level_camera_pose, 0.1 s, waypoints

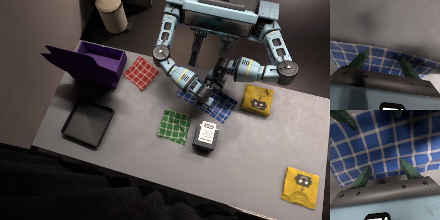R 170 1322 463, 9 99 13, 84 -1 -54, 84. L 233 1322 556, -12 97 -19, 84 0 -55, 86. Base. Camera 2142, -4 95 30, 100 4 0
R543831366509599513584499446084 L558831389488597481584500445086 B500500500

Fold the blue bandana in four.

R543832366 L558833389487597482583500444086
